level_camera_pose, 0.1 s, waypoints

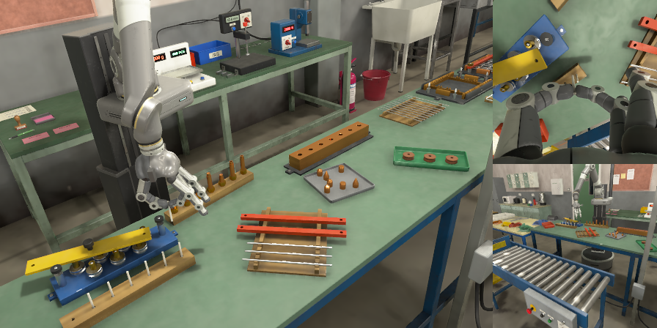R -266 627 888, 5 100 -1, 100 -5 -1, 0, tips 0 -14 157, 30 97 176, 0 10 159, -30 97 176. Base. Camera 801, -4 50 87, 100 9 0
R434657472505600499600495499000t500500500i500500500m500500500r500500500 B500500500

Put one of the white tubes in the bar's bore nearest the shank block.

R443657482506600501600494500000t500505497m500492496 B500500499
